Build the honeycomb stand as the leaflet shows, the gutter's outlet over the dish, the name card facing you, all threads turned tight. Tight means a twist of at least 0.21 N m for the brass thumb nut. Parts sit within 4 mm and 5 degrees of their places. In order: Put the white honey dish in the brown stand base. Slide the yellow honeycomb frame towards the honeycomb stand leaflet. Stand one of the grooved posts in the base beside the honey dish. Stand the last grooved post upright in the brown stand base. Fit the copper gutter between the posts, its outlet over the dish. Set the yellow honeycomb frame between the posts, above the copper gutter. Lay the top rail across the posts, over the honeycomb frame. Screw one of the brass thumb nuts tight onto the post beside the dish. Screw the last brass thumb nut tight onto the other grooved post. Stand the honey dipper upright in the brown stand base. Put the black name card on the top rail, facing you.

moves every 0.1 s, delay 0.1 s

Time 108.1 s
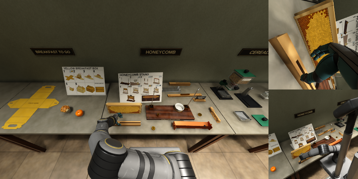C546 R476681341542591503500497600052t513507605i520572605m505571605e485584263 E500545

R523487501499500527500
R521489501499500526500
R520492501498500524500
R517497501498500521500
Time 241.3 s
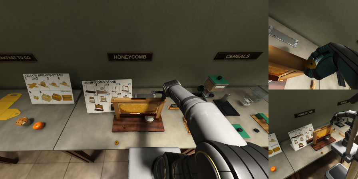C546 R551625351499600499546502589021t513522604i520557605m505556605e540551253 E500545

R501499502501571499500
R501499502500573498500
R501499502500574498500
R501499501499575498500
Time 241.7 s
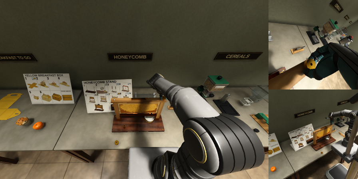C546 R551625351498600500594501534021t513521604i520556605m505555605e539551265 E500545

R501499501499575499500
R501500501499574499500i499492498m500494497
R501500501499574499500t502508498i500496499m500497499
R501500501499574499500t500501500i500499500m500499500
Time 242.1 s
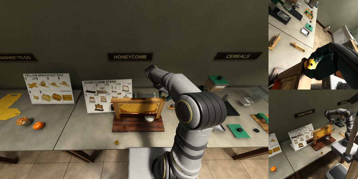C546 R551625351499600501590501456022t512521604i520556605m505555605e543556284 E500545

R501499501498554500500t500499500i500501500m500501500
R501499501498512500500t501499500i500502500m500501500
R501500501499470500500t502498500i500502500m500502500
R500500500499441500500t501498500i500503500m500502500
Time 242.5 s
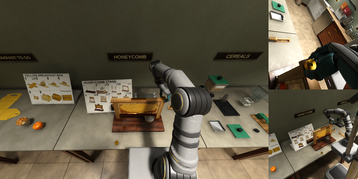C546 R551625351500600501560501420026t512519604i520557605m505557606e544562295 E500545

R500499500500429500500t501493500i500507500m500509499
R500499500499425499500t500495500m501510499
R501499500500425499500m501507499
R501499500500425499500m501501500
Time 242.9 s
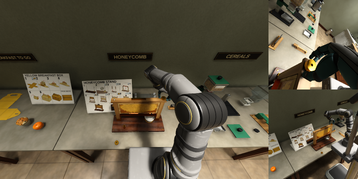C546 R551625352499600501598501481038t513514604i520564605m505566605e542555283 E500545

R500499500500425500500
R500500499500424500500
R500500500500426500500
R500499500501431500500
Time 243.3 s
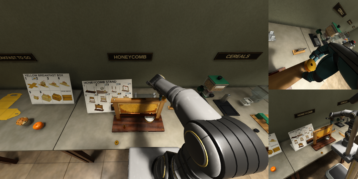C546 R551625351499600499581502558039t512513604i520565605m506565605e539551263 E500545

R501498502502437499500
R500498502502440499500
R501498503502443499500
R502499502501443500500
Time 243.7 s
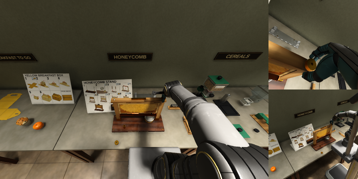C546 R551625351499600499533502595039t512513604i520565605m505566605e541551252 E500545

R502500501501440500500
R502500501501437500500
R501500502501432500500
R501498503502429501500
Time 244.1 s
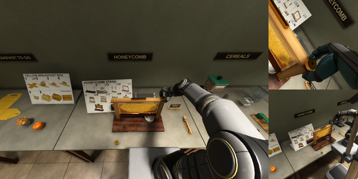C546 R551625351500600497462502592039t512513604i520565605m506565605e547551256 E500545

R500497503502426501500
R499498502502424502500
R500499500502423502500
R500500501500425502500
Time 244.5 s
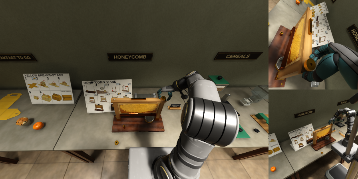C546 R551624351501600499408502538039t512513604i520565605m506565605e542553276 E500545

R501501500500442502500
R501501499499465501500
R501500499
hold
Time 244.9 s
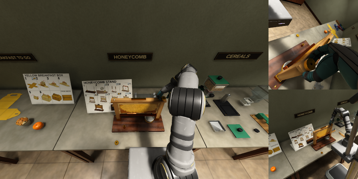C546 R551625351500600500402500480039t512513604i520565605m506565605e540560292 E500545

hold
hold
R500500500500477500500t500502500i500498500m500498500
R500500500500458500500t500507500i500495500m500493500
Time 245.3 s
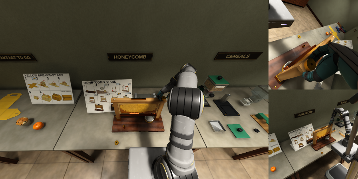C546 R551625351500600500403500477039t512513604i520565605m506565605e540561294 E500545

R500500500500458500500t500510500i500495500m500495500
R501500501500473501500t500504500i500495500m500495500
Rt500503500i500495500m500495500
Ri500498500m500498500
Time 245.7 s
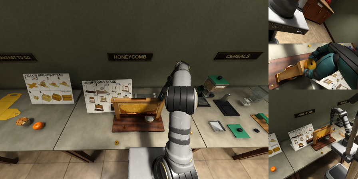C546 R551625351500600500419500442027t513520604i520559605m506559605e540564299 E500545

Rt501515496i499493498m499494497
Rt503526491i498488496m499489495
R500500500500504500500t503530488i498485495m499486494
R500500500500523500500t504529487i498485495m500486494
R500500500500545499500t505532486i498482494m500484494
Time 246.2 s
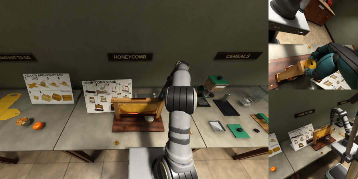C546 R551625351500600500420500441021t512523604i520557605m505557604e540564299 E500545

R500500500500563500500t505532485m500484493e500477465
R500500500500572500500t505533485i497481494m499483493
R501500500500575501500t506534484
R501500500500575501500t506535483i496482493
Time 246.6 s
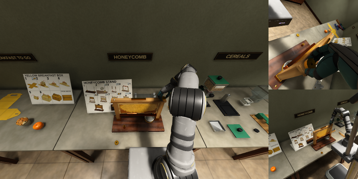C546 R551625352501600500400501492020t511523604i521556605m506556604e540559291 E500545

R501500500500575501500
R501501500500575501500
R501501500500572500500
R501500500500568500500
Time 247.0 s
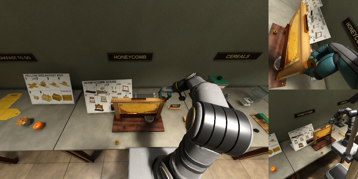C546 R551625351501600499426501567020t512523604i520556605m505556604e544552269 E500545

R500500501501564500500
R500499502502560500500
R500499502502558499500
R500500502502557499500
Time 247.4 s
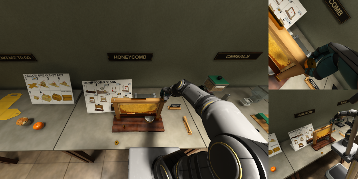C546 R551625351499600498489502599020t512524604i520557605m505556604e547551253 E500545

R501500502501557499500
R501500502501560499500
R502500502500566499500
R502500502500571499500
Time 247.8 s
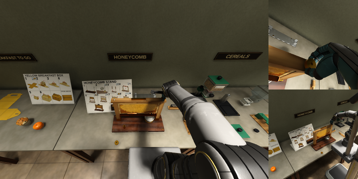C546 R551625351499600499548501588020t512524604i520557605m505556605e540551254 E500545

R502500502501575499500
R502499502501576498500
R502499502500577498500
R502500501499577499500
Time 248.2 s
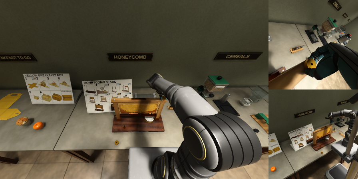C546 R551625351498600501596501530020t511524604i520556605m505556605e540551268 E500545

R502500501499577499500
R502500500498577500500t511534483
R502500499498577500500
R502499499498568500500t514534483m499482492
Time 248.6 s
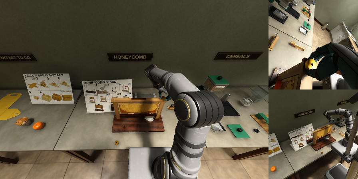C546 R551625352500600502587501450019t506524603i520555605m505557605e543557288 E500545

R501499499499547500500
Rt516535483
hold
hold
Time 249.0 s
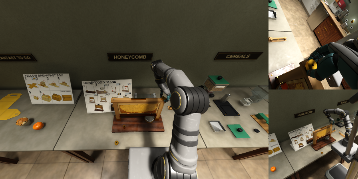C546 R551625351500600501544500410019t508524604i520553604m505557605e544563297 E500545

Rt514536482i497486495
hold
Rt509523492i498491497m500488496
Rt501504499i500498499m500498499
Rt499499500i500501500m500501500
Rt499499500i500502500m499501500
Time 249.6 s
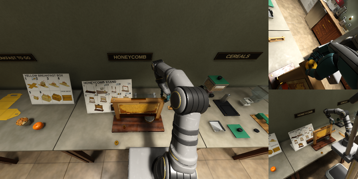C546 R551625352500600501542500409020t509523604i521553605m506558605e545563297 E500545

Rt500499500i499502500m499502500
Rt500498500i499502500m500502500
Rt501492500i500507500m500507500
Rt503488500i500514500m500509500
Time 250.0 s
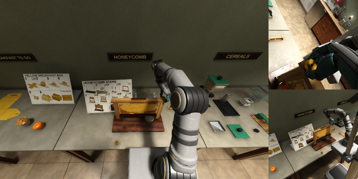C546 R551625351500600501541500409026t508520604i521556605m505560605e545563298 E500545

Rt503491500i499515500m500507500
Rt503496500i499506500m500502500
hold
Ri500497500
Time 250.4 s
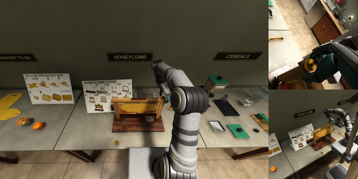C546 R551625351500600500542500409046t511510604i520570605m505568605e545563298 E500545

R501498500
R501492500
R501486500t501498500i500503500m500503499
R501479500m500503500
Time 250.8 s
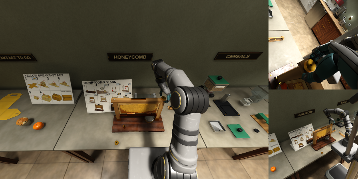C546 R551624351500600500542500409045t512510604i520568605m505567605e545563297 E500545

R500478500500491500500e501497495
R500484500500470500500e498491485
R500491500500449500500e495483473
R500496500500434499500e492478460
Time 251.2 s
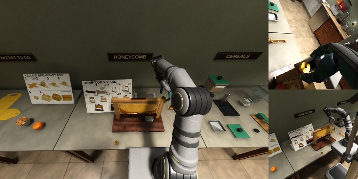C546 R551618351500600501555501417049t513509604i520571605m505570605e545562295 E500545

R500498500500427499500
R501499500500424499500
R501499500500424499500
R501499500499424499500
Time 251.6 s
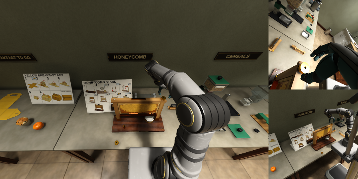C546 R551617352499600501598501479049t513509604i520571605m505570605e542555282 E500545

R500500500499424499500
R500500500500424499500
R500499500500425500500
R501498500501427500500
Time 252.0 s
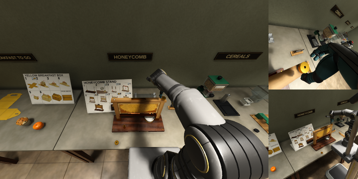C546 R551618351499600499582501558049t513509604i520571605m505570605e539551261 E500545

R501498501502430500500
R502498502502433500500
R502498502502435500500
R502499502502435500500
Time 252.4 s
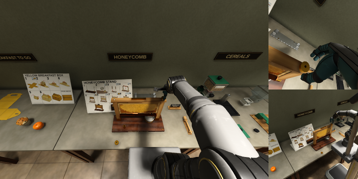C546 R551618351499600498520502598049t513509604i520571605m505570605e541552250 E500545

R502500502501434500500
R502500502501431500500
R501499502502428500500
R501498503503435501500
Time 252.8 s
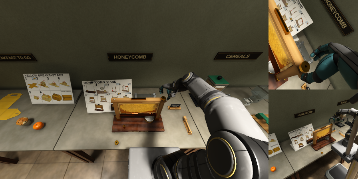C546 R551618351500600497451503587049t513509604i520571605m505570605e547551256 E500545

R500498503503455501500
R500498502
hold
hold
